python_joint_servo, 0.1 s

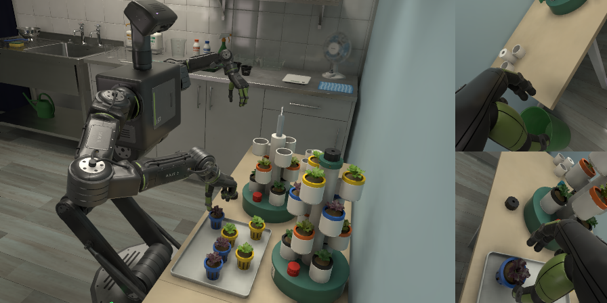R joints 69 65 -85 126 82 -47 -12, 360 -148 100, 0 1 -100, 34 94 1, 63, tips 15 8 124, 24 86 125, 6 86 125, -10 40 66, -22 39 59. L joints 106 128 -89 108 113 -82 -50, 204 538 213, 0 0 -100, -86 50 0, 62, tips 15 -9 125, 24 -85 125, 6 -85 125, -10 -40 66, -21 -39 59. Torso joints 381. Base. Camera 649 -1027 734, -26 86 -44, 95 32 6
right.servo_j([1.210, 1.142, -1.477, 2.203, 1.439, -0.824, -0.207])
right.gripper.move(0.063)
right.move_thumb(0.015, 0.008, 0.124)
right.move_index(0.024, 0.086, 0.125)
right.move_middle(0.006, 0.086, 0.125)
right.move_ring(-0.010, 0.040, 0.066)
right.move_little(-0.022, 0.039, 0.059)
left.servo_j([1.850, 2.240, -1.554, 1.879, 1.974, -1.428, -0.871])
left.gripper.move(0.062)
left.move_thumb(0.015, -0.009, 0.125)
left.move_index(0.024, -0.085, 0.125)
left.move_middle(0.006, -0.085, 0.125)
left.move_ring(-0.010, -0.040, 0.066)
left.move_little(-0.021, -0.039, 0.059)
torso.move(0.381)
base.move(0.000, 0.000, 0.000)

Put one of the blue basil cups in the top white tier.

right.servo_j([1.189, 1.141, -1.486, 2.192, 1.424, -0.804, -0.219])
right.move_thumb(0.014, 0.007, 0.124)
right.move_little(-0.021, 0.039, 0.060)
left.move_thumb(0.015, -0.008, 0.125)
left.move_index(0.024, -0.086, 0.125)
